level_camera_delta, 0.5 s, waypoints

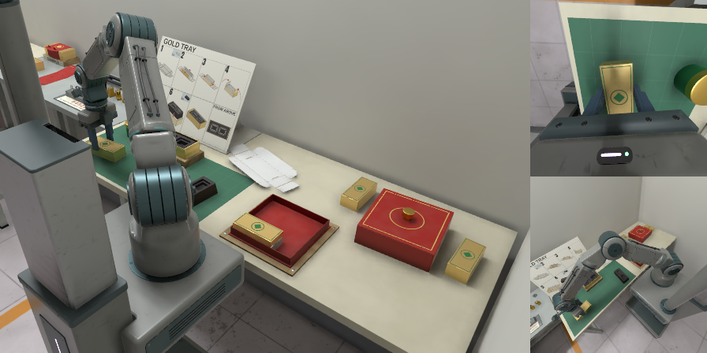R -486 736 1256, -1 100 -1, 49 1 87, 51. Base. Camera 777, 2 56 83, 100 -3 0

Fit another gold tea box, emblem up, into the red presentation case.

R544427479500510499496 B500500500
